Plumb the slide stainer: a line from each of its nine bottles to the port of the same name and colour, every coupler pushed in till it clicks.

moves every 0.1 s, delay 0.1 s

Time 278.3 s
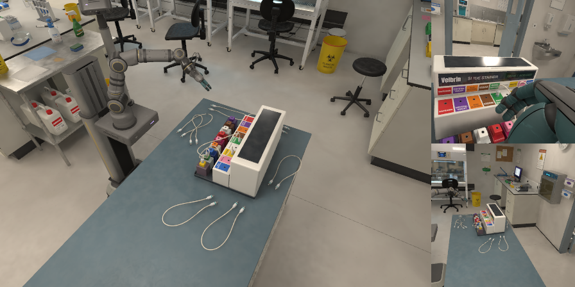C546 R485701550555583511531492405041t513513604i520566605m505566605e371667556

R508484526485477524500
R502488522485477526500
R495492518485479527500
R490495514487480527500
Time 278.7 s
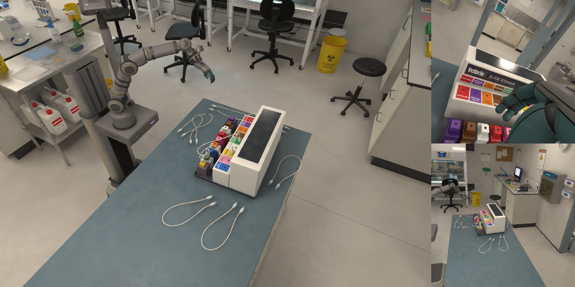C546 R487695561525597506560490421041t513513604i520566605m505566605e382672557

R488497511489483524500
R488499507492487519500
R491499504494491513500
hold
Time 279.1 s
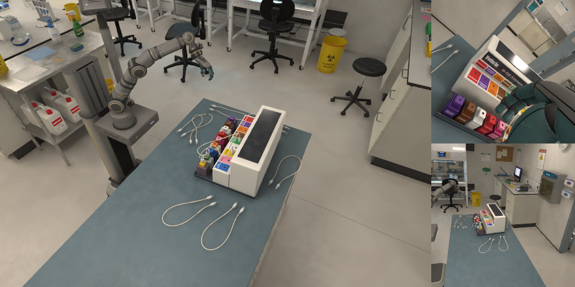C546 R483694564499600497575498434041t513513604i520566605m505566605e392678560

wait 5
R500500498
hold
hold
hold
hold
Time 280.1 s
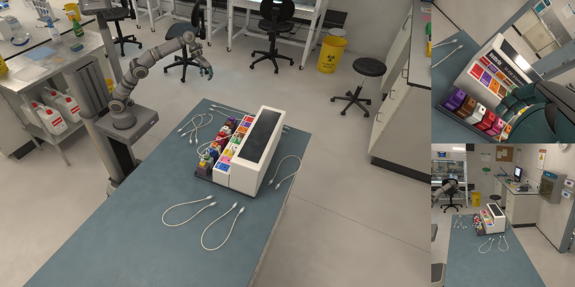C546 R482694564496600494577500436041t513513604i520566605m505566605e393679561

B499504500
B497511500
B495521500
R500500501 B493530500
B491538500
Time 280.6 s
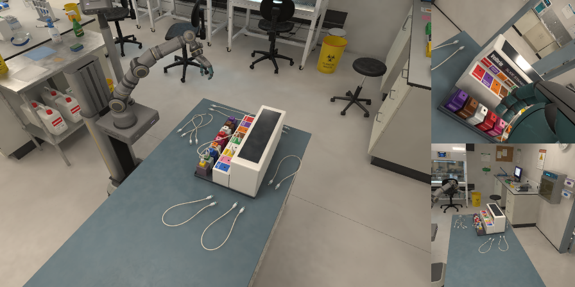C546 R483694566496600495577500436041t513513604i520566605m505566605e394679565

B489546500
B487553500
B486559499
B485564499
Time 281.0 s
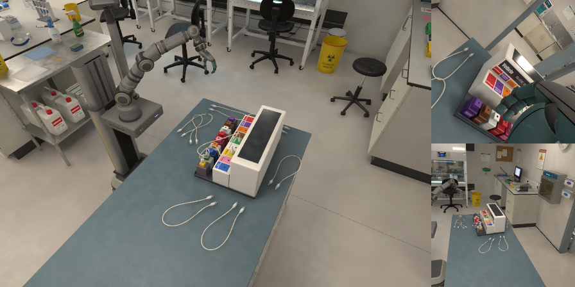C546 R487694582496600495577500436041t513513604i520566605m505566605e399679582

B484568500
B483572500
B482574500
B482576499
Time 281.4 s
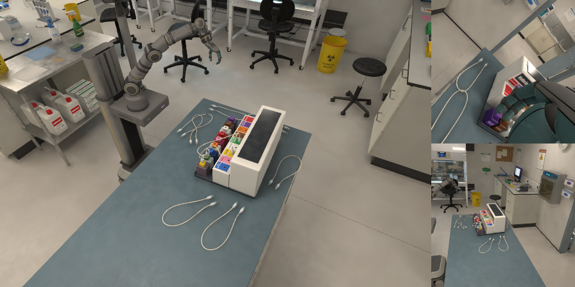C546 R495694611496600494577500436041t513513604i520566605m505566605e406679608

B482575500
B482574500
B482572500
B483569499
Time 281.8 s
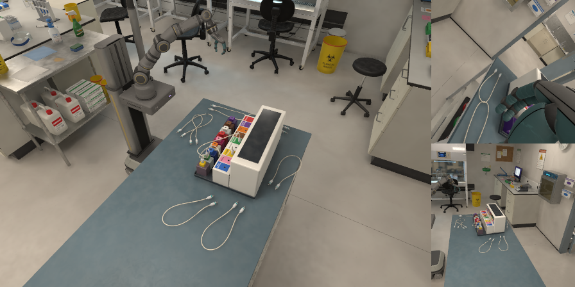C546 R504694641496600494577500436041t513513604i520566605m505566605e415679637

B485565499
B486560500
B487554500
B489546500
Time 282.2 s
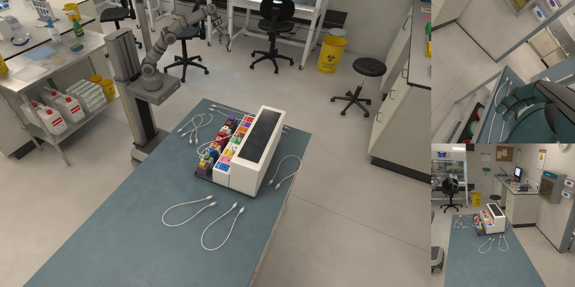C546 R511694666496600494576500435041t513513604i520566605m505566605e422679663

B491539500
B493531500
B494522500
B497513500
